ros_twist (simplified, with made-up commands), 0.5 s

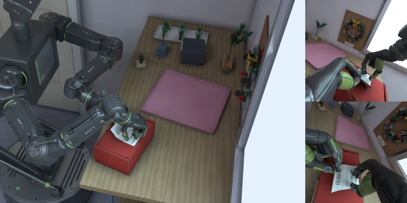R 537 -262 928, -7 -11 -99, 69 72 -13, 21, tips 15 29 124, 23 65 126, 7 64 126, -10 40 66, -22 39 60. L 474 -217 940, 59 -67 -45, -80 -58 -16, 0, tips 14 -44 123, 23 -51 125, 6 -59 123, -10 -43 56, -22 -42 51. Base. Camera 755 -1199 2051, -11 71 -70, 98 20 5

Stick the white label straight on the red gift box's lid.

right_twist: {linear: {x: 0.000, y: 0.001, z: -0.019}, angular: {x: 0.00, y: 0.00, z: 0.00}}
right_gripper: {position: 0.021}
right_thumb: {thumb_x: 0.000, thumb_y: 0.000, thumb_z: 0.000}
right_index: {index_x: 0.000, index_y: 0.000, index_z: 0.000}
right_middle: {middle_x: 0.000, middle_y: 0.002, middle_z: -0.001}
right_ring: {ring_x: 0.000, ring_y: 0.000, ring_z: 0.000}
right_little: {little_x: 0.000, little_y: 0.000, little_z: 0.000}
left_twist: {linear: {x: -0.001, y: 0.001, z: 0.000}, angular: {x: 0.00, y: 0.00, z: 0.00}}
left_gripper: {position: 0.000}
left_thumb: {thumb_x: 0.000, thumb_y: 0.000, thumb_z: 0.000}
left_index: {index_x: 0.000, index_y: 0.000, index_z: 0.000}
left_middle: {middle_x: 0.000, middle_y: 0.000, middle_z: 0.000}
left_ring: {ring_x: 0.000, ring_y: 0.000, ring_z: 0.000}
left_little: {little_x: 0.000, little_y: 0.000, little_z: 0.000}
cmd_vel: {linear: {x: 0.000, y: 0.000}, angular: {z: 0.000}}
